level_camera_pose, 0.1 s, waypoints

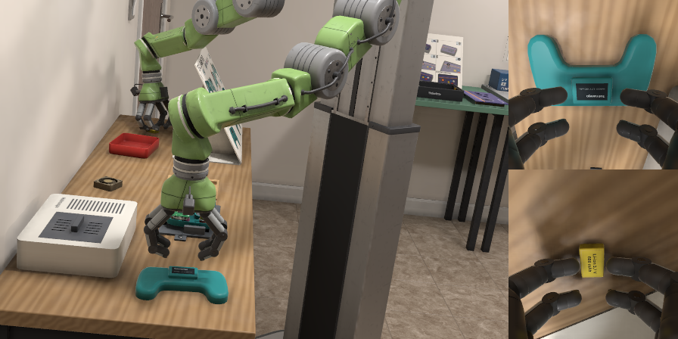R -239 571 2110, 18 98 -12, 56 0 83, 24, tips 18 -20 131, 18 20 130, -18 20 130, -18 -20 131. L -66 525 1133, 0 100 2, -100 0 -6, 48, tips 18 32 131, 18 -32 131, -18 -32 131, -18 32 131. Base. Camera 1380, 3 30 95, 99 -11 0
R440643777518598488556500583024t500500500i500500500m500500500r500500500 L483631533500600502400500494048t500500500i500500500m500500500r500500500 B500500500

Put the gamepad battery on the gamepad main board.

L483631533500600502400500493049
